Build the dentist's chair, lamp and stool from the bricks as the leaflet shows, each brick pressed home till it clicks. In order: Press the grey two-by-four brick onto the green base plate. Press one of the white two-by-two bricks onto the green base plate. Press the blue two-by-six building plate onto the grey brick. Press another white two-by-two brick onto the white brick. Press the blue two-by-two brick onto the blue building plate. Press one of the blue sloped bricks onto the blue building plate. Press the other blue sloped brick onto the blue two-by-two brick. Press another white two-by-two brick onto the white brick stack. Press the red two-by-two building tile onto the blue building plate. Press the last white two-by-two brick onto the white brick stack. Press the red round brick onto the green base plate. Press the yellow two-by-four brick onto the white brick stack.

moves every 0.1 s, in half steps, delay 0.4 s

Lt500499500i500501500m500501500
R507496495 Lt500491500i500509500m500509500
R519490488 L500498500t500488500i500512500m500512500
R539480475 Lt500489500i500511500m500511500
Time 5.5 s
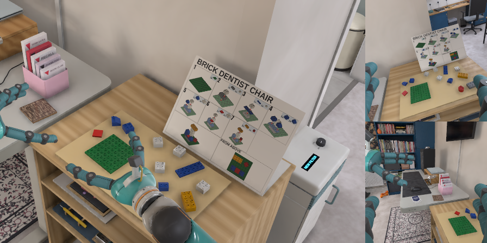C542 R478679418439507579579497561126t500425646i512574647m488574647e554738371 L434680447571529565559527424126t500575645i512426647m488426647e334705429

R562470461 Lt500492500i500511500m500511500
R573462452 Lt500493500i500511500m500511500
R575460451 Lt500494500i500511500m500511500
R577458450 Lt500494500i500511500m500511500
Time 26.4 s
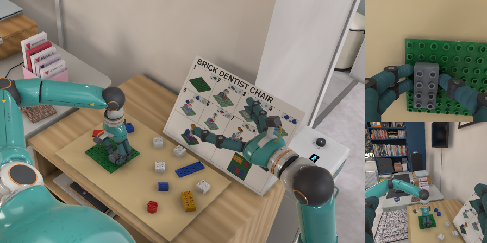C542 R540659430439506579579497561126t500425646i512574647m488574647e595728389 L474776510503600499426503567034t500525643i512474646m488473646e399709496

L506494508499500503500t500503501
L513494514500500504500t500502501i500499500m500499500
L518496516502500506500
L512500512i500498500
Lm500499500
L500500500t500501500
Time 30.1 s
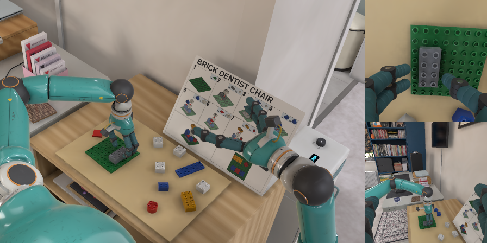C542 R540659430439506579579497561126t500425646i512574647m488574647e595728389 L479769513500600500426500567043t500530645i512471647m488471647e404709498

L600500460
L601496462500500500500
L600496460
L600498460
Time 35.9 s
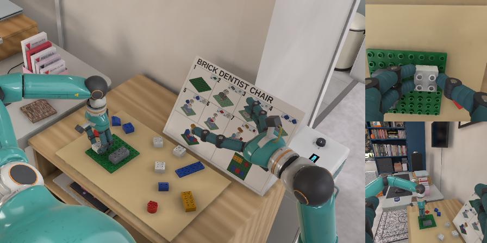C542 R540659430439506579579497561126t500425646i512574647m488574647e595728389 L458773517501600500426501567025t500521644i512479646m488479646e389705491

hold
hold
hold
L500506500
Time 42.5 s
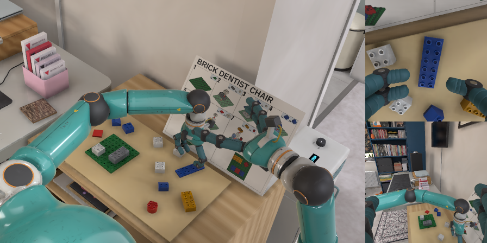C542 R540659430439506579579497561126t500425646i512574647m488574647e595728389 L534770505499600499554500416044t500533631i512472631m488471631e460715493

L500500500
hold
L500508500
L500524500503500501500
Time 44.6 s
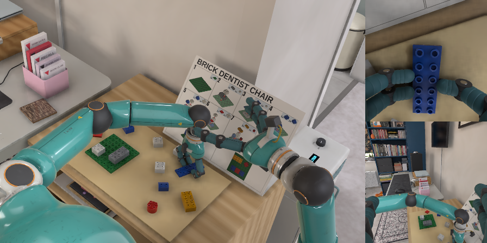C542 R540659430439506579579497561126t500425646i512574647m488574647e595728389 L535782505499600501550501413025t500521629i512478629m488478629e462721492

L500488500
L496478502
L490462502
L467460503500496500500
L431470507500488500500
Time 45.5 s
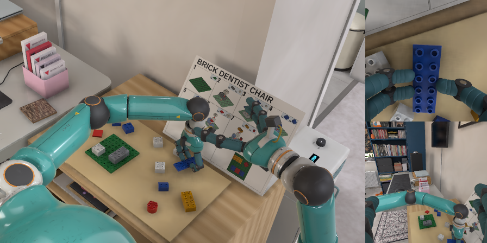C542 R540659430439506579579497561126t500425646i512574647m488574647e595728389 L531775506499600501551502414025t500521630i512478630m488478630e458717494

L398488510498484501500
L398490510498484501500
L401490511498484501500
L399490512498484501500
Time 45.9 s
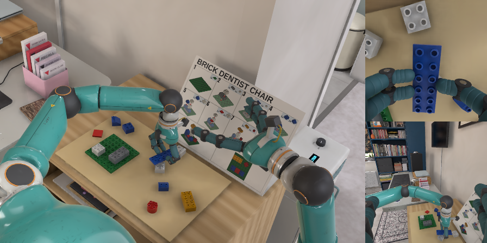C542 R540659430439506579579497561126t500425646i512574647m488574647e595728389 L507771509499600501561501421025t500521630i512478630m488478630e431714500

L416502511498488501500
L448524506500492500500
L477528501
L492516501
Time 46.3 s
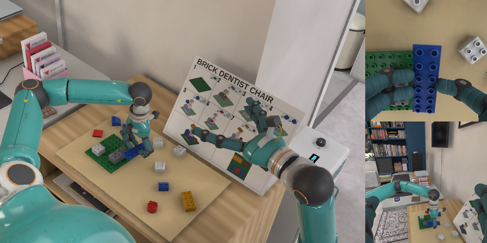C542 R540659430439506579579497561126t500425646i512574647m488574647e595728389 L488769511499600500569501428025t500520630i512478630m488478630e414711500

L498504501499500503500
L500500500
L500500500500500500500
L503502501503500501500
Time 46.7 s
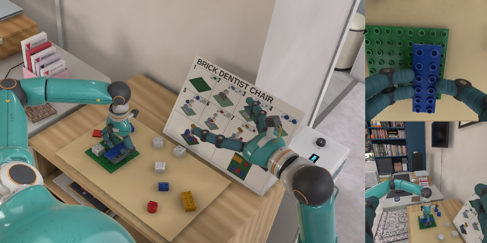C542 R540660430439506579579497561126t500425646i512574647m488574647e595728389 L475773512500600500574500433025t500520630i512478630m488478630e402710497

L507504501505500502500
L508506503506500504500
L504508500
L500508500
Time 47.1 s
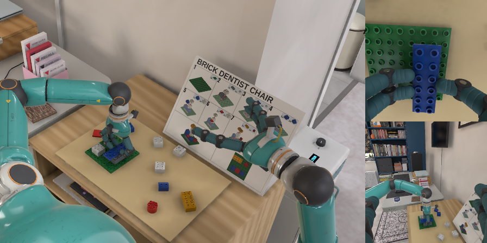C542 R540659430439506579579497561126t500425646i512574647m488574647e595728389 L475773512499600500574501433025t500520630i512478630m488478630e403711497

L500508500
hold
hold
hold
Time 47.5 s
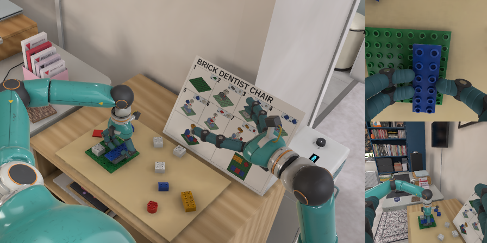C542 R540659430439506579579497561126t500425646i512574647m488574647e595728389 L476775513497600503574504433025t500520630i512478630m488478630e405711498

L500508500
L500512500
L500518500
L500524500
L500530500498500501500
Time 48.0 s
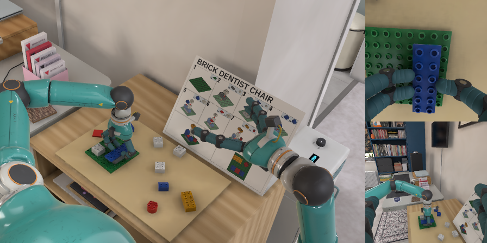C542 R540659430439506579579497561126t500425646i512574647m488574647e595728389 L476775513497600503574504433025t500520630i512478630m488478630e405712498

L498532501
L498530501
hold
hold
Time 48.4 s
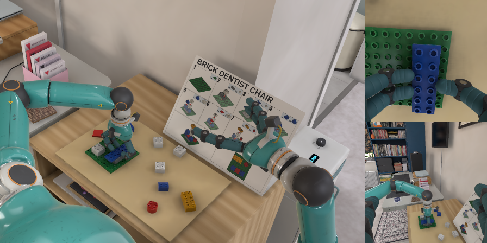C542 R540659429439506579579497561126t500425646i512574647m488574647e595728389 L476776513497600503574504433025t500520629i512478630m488478630e404712498

L500514500t500488494i500511496m500511496
L500504500t500496498i500504499m500504499
L500502500t500501500i500499500m500499500
L500500500t500502500i500498500m500498500
Lt500504500i500496500m500496500
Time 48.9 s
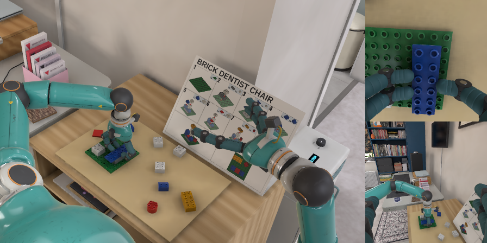C542 R540659429439506579579497561126t500425646i512574647m488574647e595728389 L476776513497600504574505433026t500521628i512478629m488478629e404712498

Lt500505501i500495500m500495500
Lt500506501i500495501m500496501
Li500497501
Lt500503500
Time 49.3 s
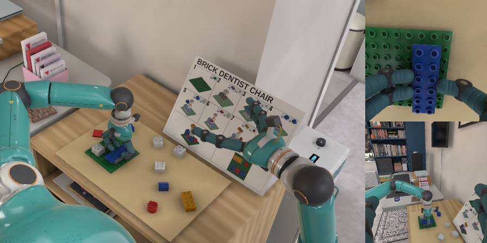C542 R540659430439506579579497561126t500425646i512574647m488574647e595728389 L476776513497600503574504433027t500521629i512477629m488477629e405712498

L500498500t500502500m500499501
L503482501
L512464504501498497500
L538460508506498493500e526484506
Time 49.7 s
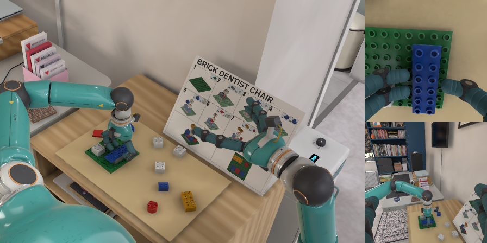C542 R540659430439506579579497561126t500425646i512574647m488574647e595728389 L476776513497600503574504433038t500528629i512472630m488473630e405712498

L559466512508496492500
L555468512508496494500
L536470509507498495500
L519482503
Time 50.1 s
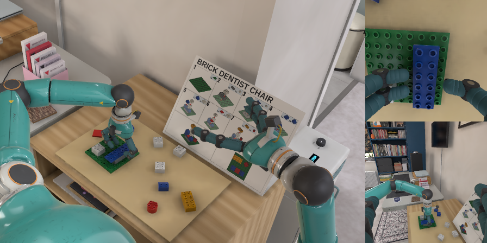C542 R540659430439506579579497561126t500425646i512574647m488574647e595728389 L478771514498600503575504434040t500529629i512472630m488472631e407710498

hold
hold
hold
Lt500502502i500498502m500498502
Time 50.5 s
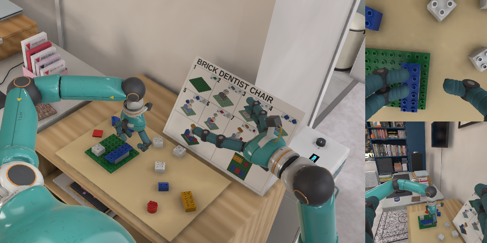C542 R540659430439506579579497561126t500425646i512574647m488574647e595728389 L488765516502600508576504435040t500529629i512472630m488472631e412709499

Lt500511510i500488510m500488510
Lt500526516i500472516m500472516
Lt500538514i500466514m500466514
Li500471507m500471507
Lt500520500
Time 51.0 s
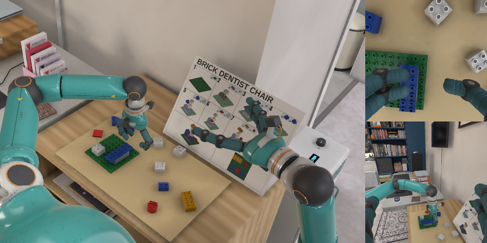C542 R540659430439506579579497561126t500425646i512574647m488574647e595728389 L489765516503600509576504435043t500531631i512471632m488471632e413709499

Lt500509498i500490499m500490499
hold
hold
Lt500501500
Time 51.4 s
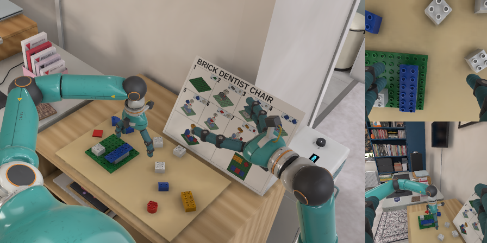C542 R540659430439506579579497561126t500425646i512574647m488574647e595728389 L489765516503600509576504435121t500570647i512432647m488431648e413709499

L508498503t500489500i500509500m500508500
L524494505503498497500t500487500i500512500m500512500
L538494508507498495500t500488500i500511500
L545496509506498493500t500492499i500511499m500510499
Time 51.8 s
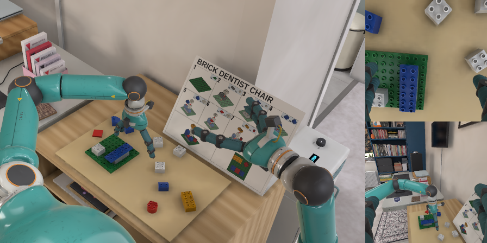C542 R540659430439506579579497561126t500425646i512574647m488574647e595728389 L489765516503600509576504435126t500575645i512427647m488426647e413709499

L547498508506498493500t500494500i500511500m500510500
L547498508508496492500t500495500i500511500m500511500
L547500508508496492500t500494500i500512500m500511500
L546500511506498493500t500493500i500512500m500511500
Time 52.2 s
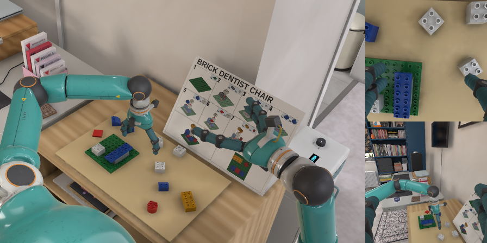C542 R540659430439506579579497561126t500425646i512574647m488574647e595728389 L494764517505599511577504436106t500562646i512439647m488438647e416709500

L546500511506498493500t500492500i500512500m500511500
L546498511508498492500t500492500i500512500m500511500
L547498508508498492500t500492500i500511500m500512500
L547500508506496493500t500492500i500505500m500510500
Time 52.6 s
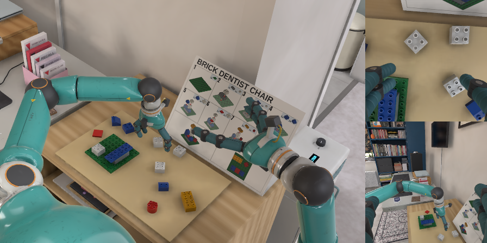C542 R540659430439506579579497561126t500425646i512574647m488574647e595728389 L506763519510598516579502438082t500553646i512455647m488453647e426711501

L545502509506496493500t500491500i500505500m500505500
L545504509506498493500t500489500m500504500
L538510508507498495500t500497499i500504499m500504499
L528520505505498496500t500489498i500511498m500511498
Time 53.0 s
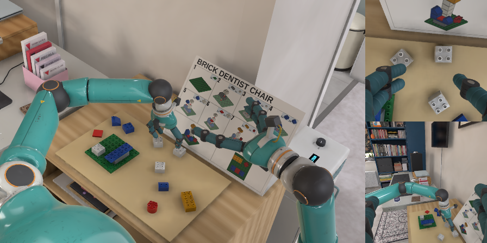C542 R540659430439506579579497561126t500425646i512574647m488574647e595728389 L516763521515597521580501440060t500544646i512467647m488466647e433712500

L517526504t500498500i500501500m500501500
L507530501501500497500t500488498i500506499m500507499
L502522499t500500501i500495501m500495501
hold
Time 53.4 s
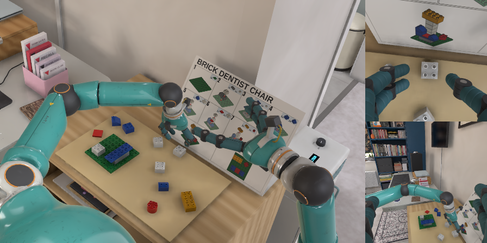C542 R540659430439506579579497561126t500425646i512574647m488574647e595728389 L525765523518595525581500441046t500535645i512472646m488472646e440714500

L500502500
L500500500
hold
L500506500
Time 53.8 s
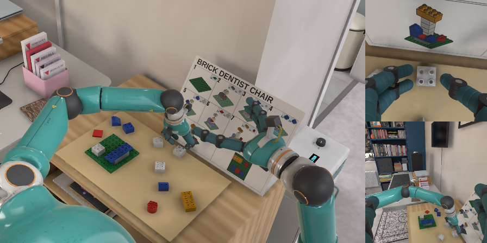C542 R540659430439506579579497561126t500425646i512574647m488574647e595728389 L526770523519595526581500441040t500530645i512472646m488472647e440716499

L497520499502500499500
L497532499504498500500
L497534499
L499526498500500500500
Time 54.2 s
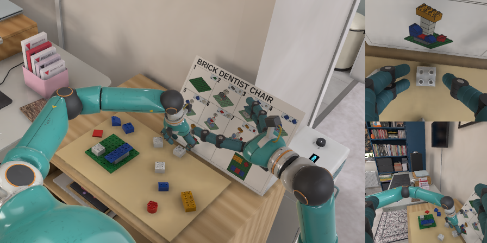C542 R540659430439506579579497561126t500425646i512574647m488574647e595728389 L526770523519595526581500441044t500531645i512470647m488470647e440717499

hold
hold
L500500500
hold
